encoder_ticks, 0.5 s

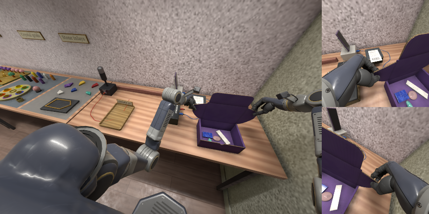R joints 22 73 -36 42 59 -75 -12, 706 -206 192, -8 23 -97, 94 34 1, 0, tips 17 39 123, 27 50 124, 6 51 124, -10 40 60, -21 39 54. L joints -7 35 4 95 11 -81 36, 605 94 172, 19 -56 -81, -95 -31 -1, 0, tips 14 -39 124, 24 -50 126, 2 -51 124, -10 -41 57, -21 -40 52. Torso joints 563. Base. Head 30 44. Camera 106 40 627, 62 36 -70, 50 -87 0
2303,2884,1635,2530,2722,1194,1906,0,17,39,123,27,50,124,6,51,124,-10,40,60,-21,39,54,1972,2441,2097,3129,2179,1127,2452,0,14,-39,124,24,-50,126,2,-51,124,-10,-41,57,-21,-40,52,563,0,0,2048,2390,2551

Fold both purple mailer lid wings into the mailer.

2320,2879,1573,2621,2635,1151,2172,0,19,68,109,20,38,119,5,38,117,-10,41,57,-21,40,52,1896,2412,2076,3190,1993,1095,2671,0,19,-73,107,19,-33,117,5,-40,117,-10,-42,56,-21,-41,51,562,0,0,2048,2389,2551
